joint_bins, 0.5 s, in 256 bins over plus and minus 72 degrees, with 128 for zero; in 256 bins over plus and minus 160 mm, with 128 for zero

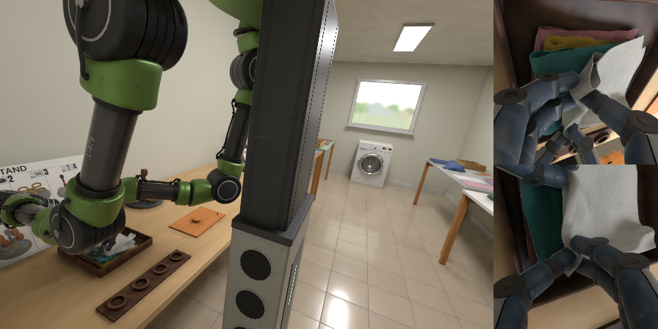R joints -48 4 94 1 -77 133, 412 59 880, 24 -40 -88, -5 -91 41, 0, tips 0 -8 145, 12 4 148, -12 5 146. L joints -1 14 71 65 -97 96, 496 61 879, -24 -41 -88, 4 -91 42, 0, tips 0 8 145, 12 -5 145, -12 -3 148. Torso joints 728. Base. Camera -230 486 1381, 38 -89 -26, -90 -41 11

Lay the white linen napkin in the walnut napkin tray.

128 128 128 128 128 128 44 128 106 135 128 150 133 128 147 132 128 128 128 128 128 128 43 128 149 135 128 112 133 128 105 133 128 128 128 128
